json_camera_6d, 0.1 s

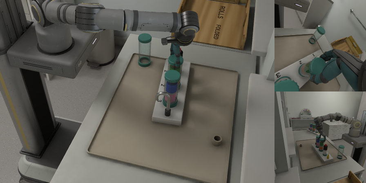R 146 -116 1254, 1 84 54, -9 -53 84, 50, tips 12 9 105, 20 71 106, 5 71 105. Base. Camera 969, 0 -71 -70
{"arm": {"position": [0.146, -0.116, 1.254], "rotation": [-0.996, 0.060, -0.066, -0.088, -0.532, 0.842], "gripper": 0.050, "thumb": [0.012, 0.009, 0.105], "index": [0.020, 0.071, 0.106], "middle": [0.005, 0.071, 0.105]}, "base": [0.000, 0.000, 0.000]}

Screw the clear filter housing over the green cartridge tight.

{"arm": {"position": [0.145, -0.116, 1.255], "rotation": [-0.867, -0.352, 0.352, 0.486, -0.445, 0.752], "gripper": 0.035, "thumb": [0.014, 0.026, 0.102], "index": [0.019, 0.062, 0.105], "middle": [0.005, 0.059, 0.103]}, "base": [0.000, 0.000, 0.000]}
